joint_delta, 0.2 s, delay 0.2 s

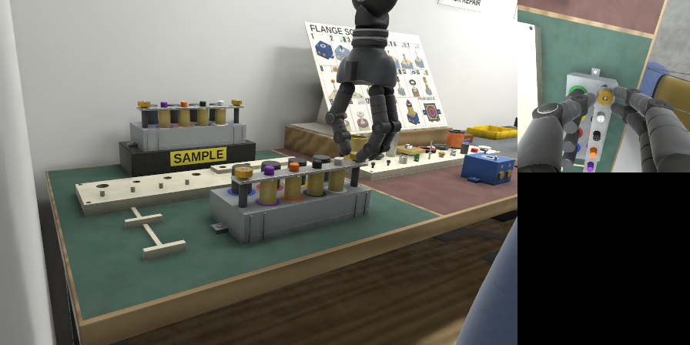R joints 127 34 -117 136 -65 18 1, 533 -128 125, 0 0 -100, -99 -12 0, 26, tips 0 -25 177, 15 24 178, -15 23 178. Torso joints 606. Base. Camera 55 386 268, 81 -51 -28, -52 -85 4

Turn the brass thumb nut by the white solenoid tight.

R509494489502511498065499t500501500i500499500m500500500 B500500500
